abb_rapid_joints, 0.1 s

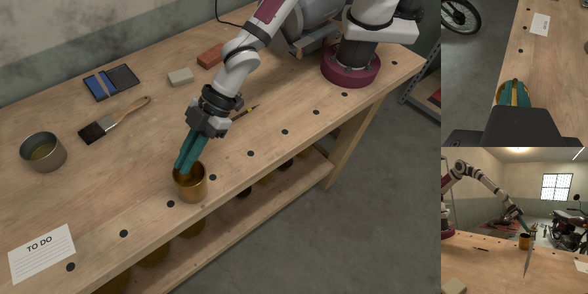R joints 39 50 77 -6 16 -2, 502 -404 124, 49 -40 -78, -63 -78 1, 8. Camera 813 -266 650, -57 -11 -81, -16 99 -2
MoveAbsJ [38.7,50.4,76.8,-5.7,15.9,-2.3], vmax, fine, tool0;
g_MoveTo 8.2;

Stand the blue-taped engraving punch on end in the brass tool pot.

MoveAbsJ [38.6,53.1,76.8,-5.5,12.7,-0.8], vmax, fine, tool0;
g_MoveTo 6.5;
